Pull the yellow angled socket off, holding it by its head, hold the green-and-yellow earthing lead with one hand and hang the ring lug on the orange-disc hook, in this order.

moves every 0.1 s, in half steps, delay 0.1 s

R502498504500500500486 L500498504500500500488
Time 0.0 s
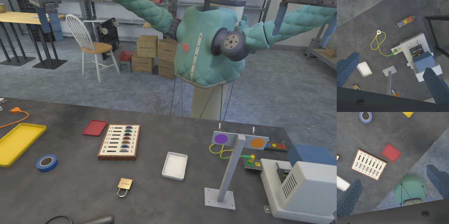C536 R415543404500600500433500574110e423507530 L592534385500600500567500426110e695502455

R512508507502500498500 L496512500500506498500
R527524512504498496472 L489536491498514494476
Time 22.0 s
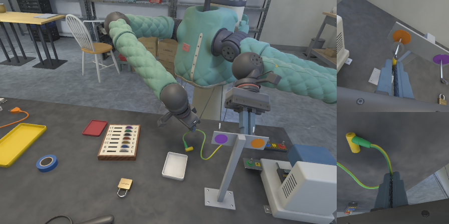C536 R532628397540587529442499581003e447550488 L557586340488557419402478499006e683584408

L500496504
hold
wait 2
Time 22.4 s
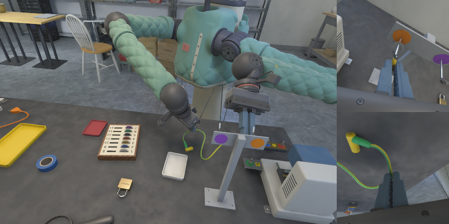C536 R532628397540587529442499581003e447550488 L556586340488557419402478499006e683584408

L502494504
hold
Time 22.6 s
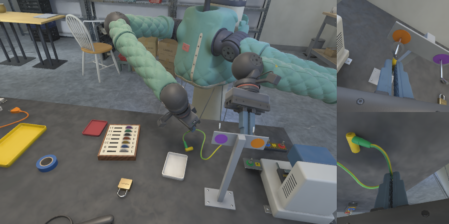C536 R532628397540587529442499581003e447550488 L557586340488557419402478499006e683584408

hold
hold
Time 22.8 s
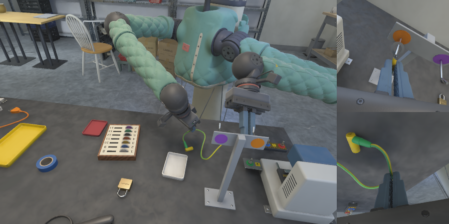C536 R532628397540587529442499581003e447550488 L557586340488557419402478499006e683584408

hold
L500496502500500500516
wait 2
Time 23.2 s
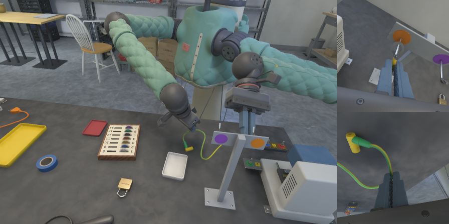C536 R532628397540587529442499581003e447550488 L557586340488557419402478499006e683584408

hold
hold
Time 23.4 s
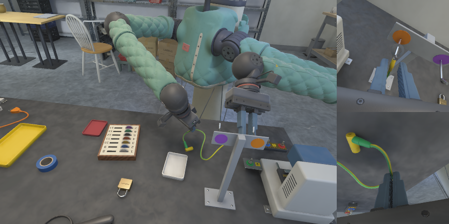C536 R532628397540587529442499581003e447550488 L557586340488557419402478499022e683584408

hold
L501494508
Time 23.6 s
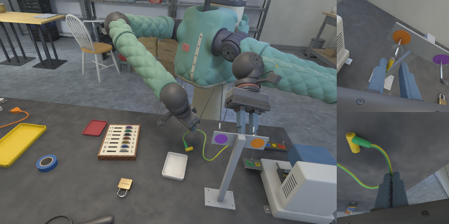C536 R532628397540587529442499581003e447550488 L557586340488557419402478499022e683584408

L501490514
L503484520
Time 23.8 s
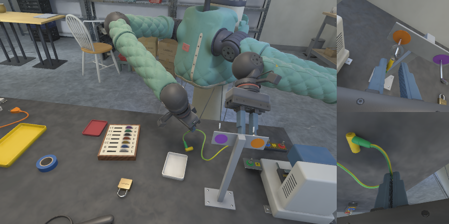C536 R532628397540587529442499581003e447550488 L557586340488557419402478499022e683584408

L502478526
R500504502 L504472532500500500513
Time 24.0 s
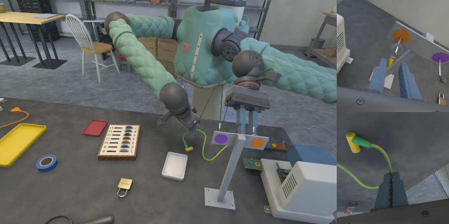C536 R532628397540587529442499581003e447550488 L557585342488557419402478499022e683585408

R500516502 L505462538
R500526504 L505452542500500500525
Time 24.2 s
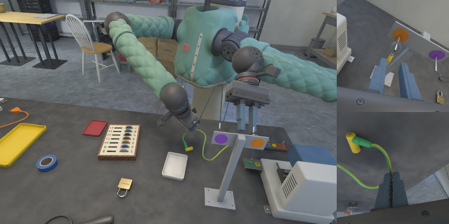C536 R532629397540587529442499581003e447550488 L557582345488557419402478499022e683585408

R500530504 L507442549
R500524504498500500523 L507440549500500500503
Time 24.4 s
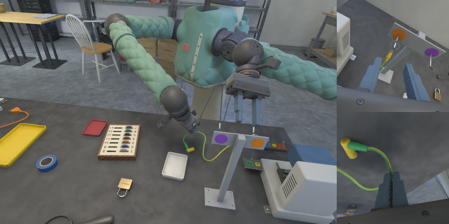C536 R532632397540587530442499581003e447552488 L558578349488557419402478499047e683585408

L505448542
R498492500e515506489 L504464530
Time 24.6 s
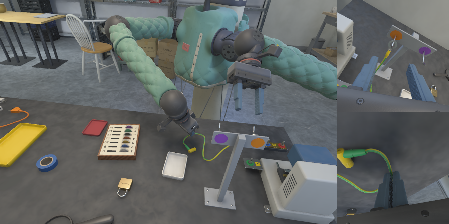C536 R532635398540587529442499581003e447554487 L559572354488557419402478499050e683583407

R496480498e515500491
R490468497500500500506e510496495 L502494506
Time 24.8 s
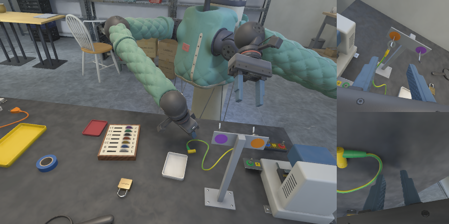C536 R532635397540587529442500581026e447553487 L559568357488557419402478499050e682581407

R484458497e506494498
R478444501500500500514e500486504
